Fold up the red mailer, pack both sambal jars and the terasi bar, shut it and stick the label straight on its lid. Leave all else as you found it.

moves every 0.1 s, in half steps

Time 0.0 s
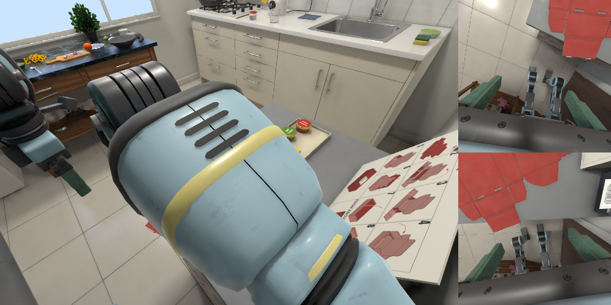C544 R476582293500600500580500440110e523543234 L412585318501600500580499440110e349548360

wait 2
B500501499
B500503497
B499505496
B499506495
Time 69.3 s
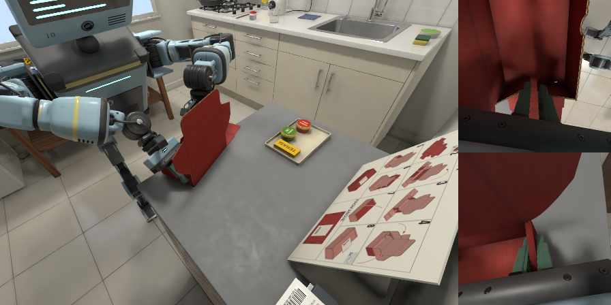C544 R462627350558575469452501412009e365551344 L475621396500600499431501572014e492569472

R501496496513500493500
R499492496503498497497
R499490496495498503500
hold
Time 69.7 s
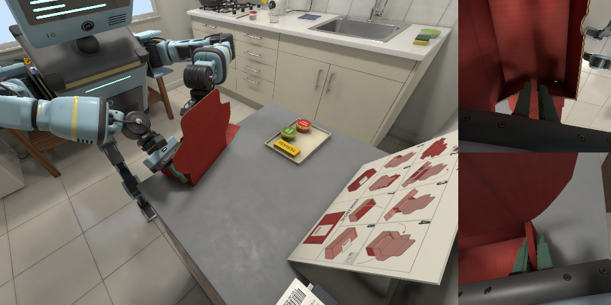C544 R462626350558575468452500412009e365551344 L475621396500600499431501572014e492569472

R501494496500498500497
hold
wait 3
R500508498500498500500
R502520498498498500500
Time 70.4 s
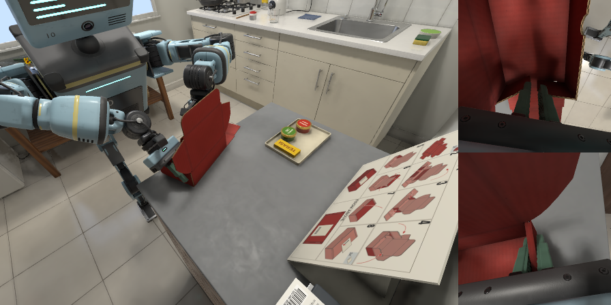C544 R462626350558575468452499412009e365551344 L475621396500600499431501572014e492569472

R502530500497498503500e513510505
R502536500495500505500
R502536500
R500532500497500505504
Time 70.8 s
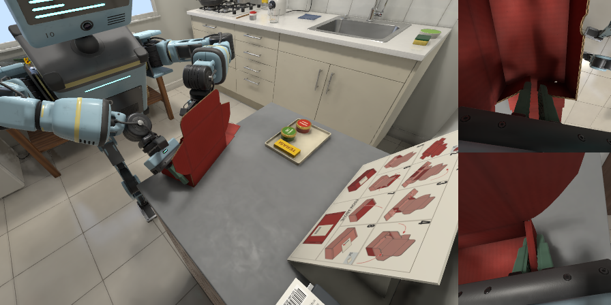C544 R462628349558574467453498412009e366552345 L474621396501600498431502572014e492569472

R500530500497500505500
hold
hold
hold
hold
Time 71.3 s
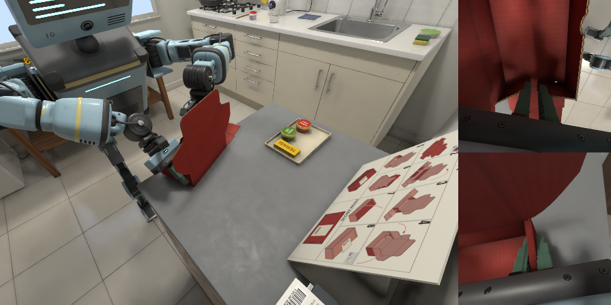C544 R462628349558575467453498412009e366552345 L474621396501600498431502572014e492569472

R502526502497500503490 L503496503502498502486
L501476506
L500468510500496502500
L500472518500490502500
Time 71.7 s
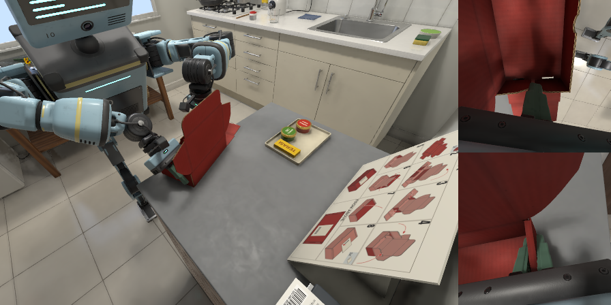C544 R462628349558575468453498412009e366552345 L474616398500600499429500570000e492568473

R502520502 L498478539500478500500e506484538
R498516502497502503500 L497480560500468500500e511486557
R488514509497512503500 L501486561499464506500e510492563
R473514516495524503500 L507492550496464511500
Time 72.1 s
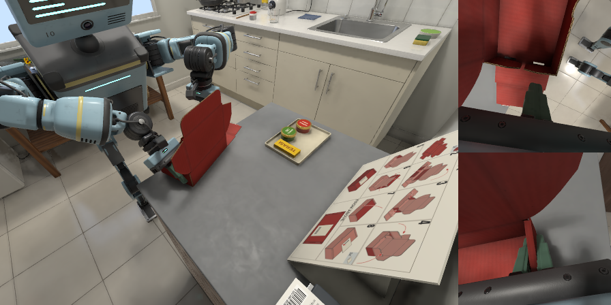C544 R460628351556575465448498415009e366551345 L474612409497600498414499551000e494565484

R463514518495528503500 L510502537495466513500
R463514518495528503500 L514508526491468516500
R463514518495530505500e520496518 L517512521490470519500
R465516518497528505500e523494522 L518512518490470519500
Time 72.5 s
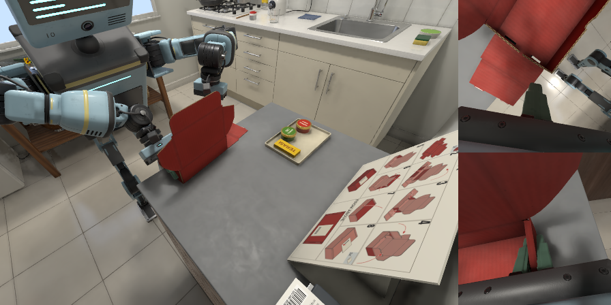C544 R452628354547575454431498427009e368550347 L477613415486598489405490530000e495569496

R476522511497518505500 L518514517490470519500
R489526505 L520512516490470519500
R494528501 L520514516490470519500
L520514516490470519500
